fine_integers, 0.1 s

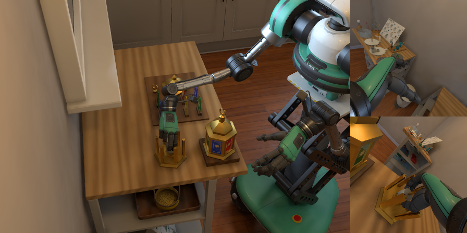R 607 -187 76, 22 13 -97, 39 90 21, 31, tips 15 22 124, 24 68 126, 6 68 125, -10 43 56, -22 41 51. L 534 217 392, 59 -56 -58, -70 -71 -3, 96, tips 15 12 123, 21 -106 124, 4 -106 125, -13 -107 122, -28 -104 102. Base. Camera 1137 772 1298, -36 -62 -70, -86 50 -1
60692,-18740,7579,6165,28728,2577,3085,1538,2204,12430,2428,6777,12563,629,6800,12504,-1009,4329,5582,-2172,4134,5104,53398,21698,39153,23361,-9815,12233,9600,1505,1197,12309,2112,-10565,12424,399,-10618,12530,-1256,-10690,12154,-2814,-10438,10221,0,0,0

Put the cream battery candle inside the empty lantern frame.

60639,-18809,6400,6172,28707,2565,1585,1660,3480,12181,2311,5994,12383,609,6335,12321,-1023,4359,5557,-2130,4134,5106,53375,21689,39170,23358,-9816,12237,9600,1503,1195,12310,2112,-10562,12425,399,-10616,12531,-1258,-10692,12153,-2815,-10437,10222,-4,-2,0
